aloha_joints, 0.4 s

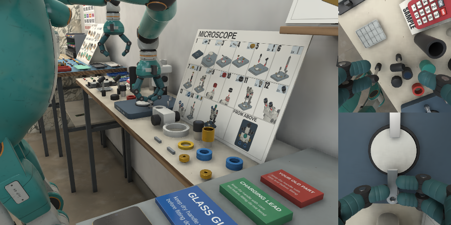R joints 83 35 -89 92 -99 70 -108, 428 -49 42, 0 1 -100, 100 6 0, 7, tips 0 -14 130, 12 10 131, -12 10 131. L joints 70 75 -63 109 -91 85 19, 428 295 172, 0 0 -100, 86 -51 0, 57, tips 0 38 136, 12 -37 137, -12 -37 137. Torso joints 486. Base. Camera 34 -898 305, 46 83 -31, 87 -49 0
[1.222, 1.301, -1.102, 1.895, -1.588, 1.488, 0.331, 0.46, 0.000, 0.038, 0.136, 0.012, -0.037, 0.137, -0.012, -0.037, 0.137, 1.445, 0.607, -1.557, 1.608, -1.726, 1.221, -1.878, 0.06, 0.000, -0.014, 0.130, 0.012, 0.010, 0.131, -0.012, 0.010, 0.131, 0.486, 0.000, 0.000, 0.000]

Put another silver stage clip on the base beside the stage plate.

[1.222, 1.301, -1.102, 1.895, -1.588, 1.488, 0.331, 0.46, 0.000, 0.038, 0.135, 0.012, -0.037, 0.137, -0.012, -0.037, 0.137, 1.437, 0.606, -1.561, 1.602, -1.733, 1.213, -1.883, 0.00, 0.000, -0.010, 0.128, 0.012, 0.007, 0.130, -0.012, 0.006, 0.129, 0.486, 0.000, 0.000, 0.000]
